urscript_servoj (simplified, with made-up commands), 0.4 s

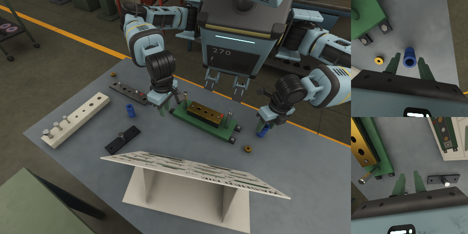R joints 139 27 -105 80 -72 87 -28, 581 -161 132, 0 0 -100, 98 -20 0, 23. L joints 128 50 -98 116 -86 87 -75, 458 221 56, 0 0 -100, -63 77 0, 47. Torso joints 376. Base. Camera 961 49 650, -56 -25 -79, -38 92 -2
right: servoj([2.4258, 0.4779, -1.8350, 1.4036, -1.2538, 1.5261, -0.4965])
right: rq_move(201)
left: servoj([2.2321, 0.8708, -1.7022, 2.0283, -1.4928, 1.5177, -1.3056])
left: rq_move(145)
set_torso([0.376])
set_base([0.000, 0.000, 0.0000])

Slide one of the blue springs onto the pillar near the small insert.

left: servoj([2.2308, 0.8719, -1.7007, 2.0267, -1.4900, 1.5165, -1.3080])
left: rq_move(238)
set_base([0.000, 0.000, 0.0003])
